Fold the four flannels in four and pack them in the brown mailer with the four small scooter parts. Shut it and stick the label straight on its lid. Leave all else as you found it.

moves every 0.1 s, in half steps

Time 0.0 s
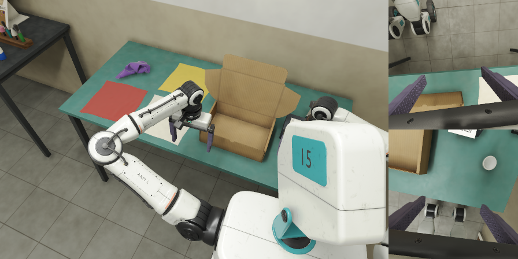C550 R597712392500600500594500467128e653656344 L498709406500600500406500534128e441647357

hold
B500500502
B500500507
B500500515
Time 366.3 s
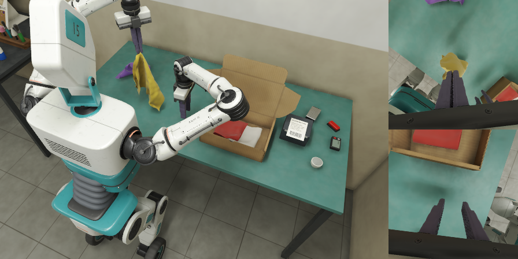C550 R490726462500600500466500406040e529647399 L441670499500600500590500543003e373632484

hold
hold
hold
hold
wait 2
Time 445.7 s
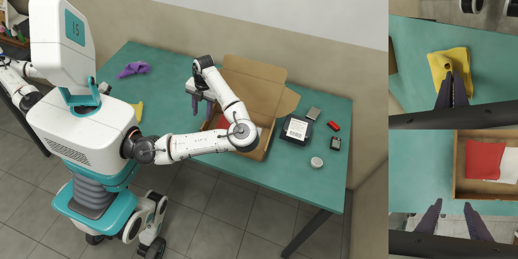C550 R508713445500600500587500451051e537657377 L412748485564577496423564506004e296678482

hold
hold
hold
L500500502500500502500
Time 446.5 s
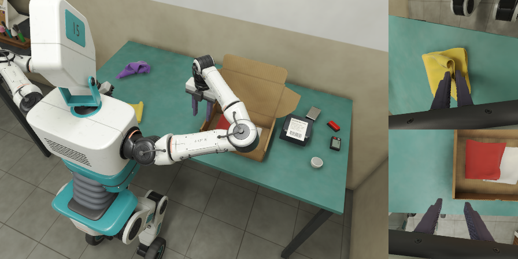C550 R508713445500600500587500451051e537658377 L411749485553585497415553506012e302674487

L485500501501500529500
L485500501501500529500
L486500499501500529500
L486500499501500529500
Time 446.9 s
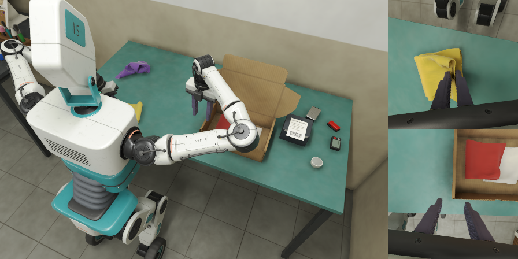C550 R508713445500600500587500451051e537658377 L407749485533595498406533506012e313667494

L484502500501500529500e558462522
L482502500501500529500
L482502500503500530500
L480502499503500530503
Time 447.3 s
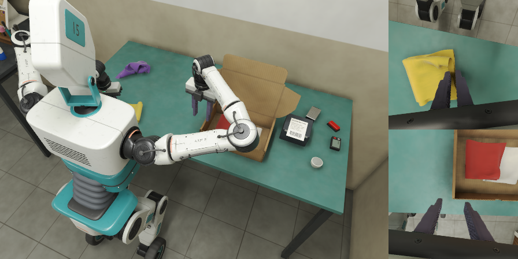C550 R508713445500600500587500451051e537658377 L404749484511599499401511506012e326659498

L479502501501500531500
L481500504501500529506
L487496503501504515500
L489492504500506500504
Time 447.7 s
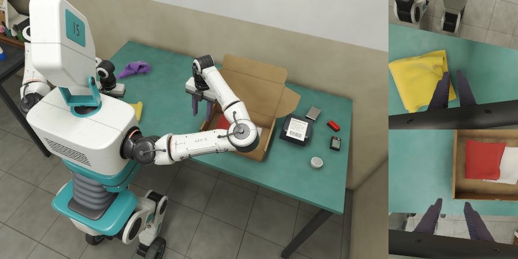C550 R508713445500600500587500451051e537658377 L400749485492600500401492507018e336656500

L490484506499506494500
L494478507499508494504
L496470507499508496500
L494464509499506496504
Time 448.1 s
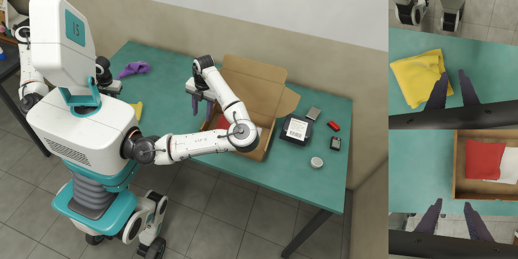C550 R508713445500600500587500451051e537658377 L398744486496600500401496512026e329656498

L496458509499506494500e469486482
L496460509499506494500
L499474506
L500492502500502500500
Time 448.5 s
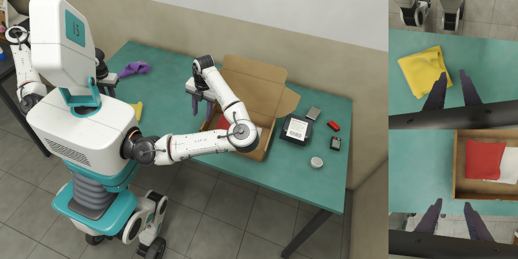C550 R508713445500600500587500451051e537658377 L397736488500600500401500516030e324654495

hold
hold
L508502500498516500500
L516502500497532497497
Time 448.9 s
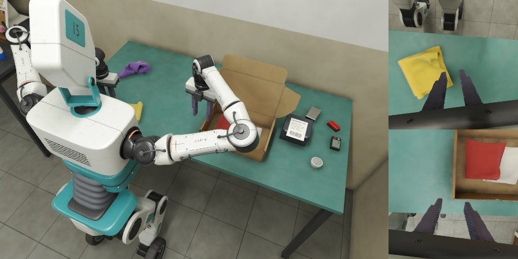C550 R508712445500600500587500451051e537658377 L398736488500600500402500521030e325654496

L519502498497538497500
L517502498497538497500
L517502498497538497500
L517504498497538497500
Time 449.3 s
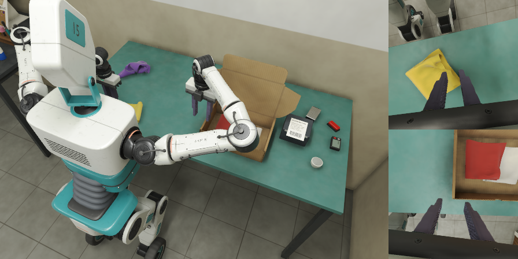C550 R508713445500600500587500451051e537658377 L402737488502600496413503548027e327656498

L515506497497538497500e511506507
L515506499495538495497e511506505
L513506499495538497500
L513508499497538497500
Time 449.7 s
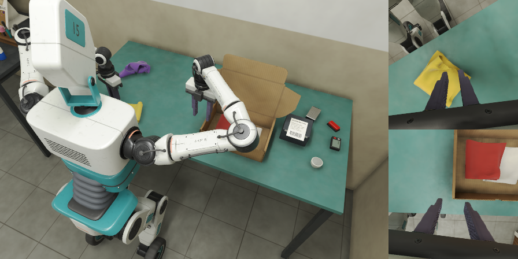C550 R508712445500600500587500451051e537658377 L405738487503600492430507571024e330658499

L511508498497538497500
L511508498497538495497
L511508498497538495500
L509510498497538497500
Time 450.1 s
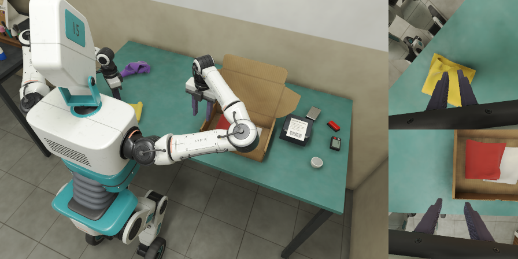C550 R508713445500600500587500451051e537658377 L407740487503599489454511588021e332661501

L506510499497538497500
L504510499497538497497e511506505
L504510499497538497500
L504510499497538497500
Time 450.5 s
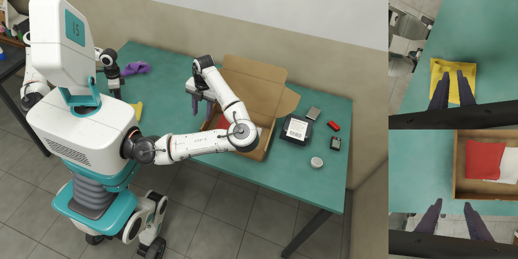C550 R508712445500600500587500451051e537658377 L409742487501599485482514597018e334663502

L502512499497538497500
L500512498497536497500
L500516500499522498500
L500520500
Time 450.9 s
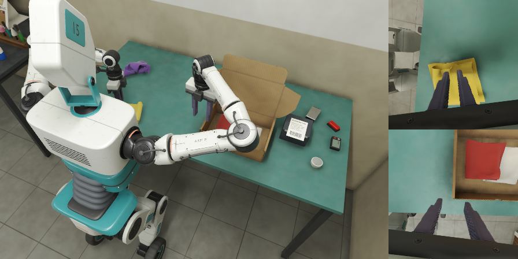C550 R508713445500600500587500451051e537658377 L409745487499599483506517598018e336666503

L500524500
L500526500
L498522500
L500514500500500500507
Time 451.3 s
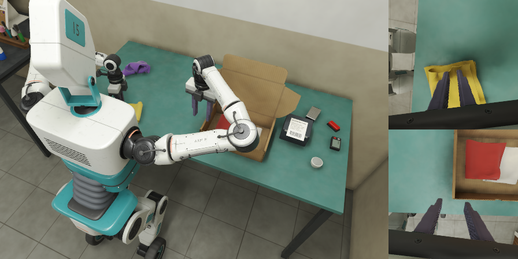C550 R508713445500600500587500451051e537658377 L409750486499599483506517598018e336669504

L500506498
L501502496502500500516
L500500492504500499500e500490498
L498502491504500499510e500490498
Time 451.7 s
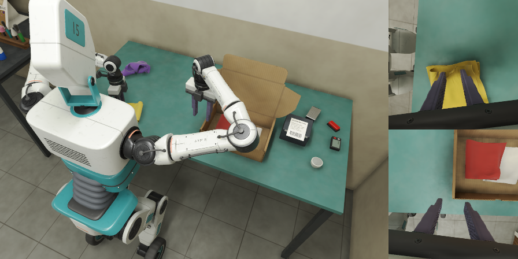C550 R508713445500600500587500451051e537658377 L409751486499599485506515599034e337668504

L499502487
L499502487502500500510
L497502485502500500500
L499502485504500499510
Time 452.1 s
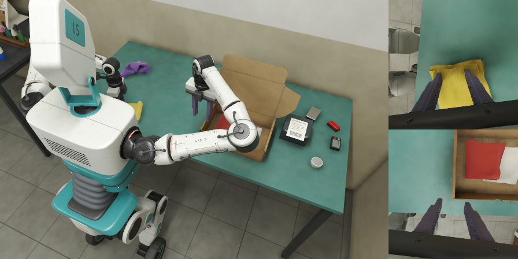C550 R508713445500600500587500451051e537658377 L409751483499599487506513599053e337667504

L499502485504500499500
L499502485504500501510
L497502485502500500500
L499502487502500499510
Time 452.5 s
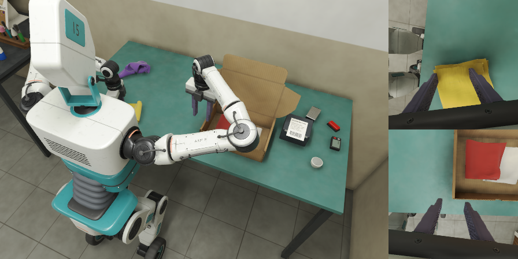C550 R508713445500600500587500451051e537658377 L409751480499600491506509599073e338666504

L498502489504500499500
L499502494
L501500496502500500500
hold
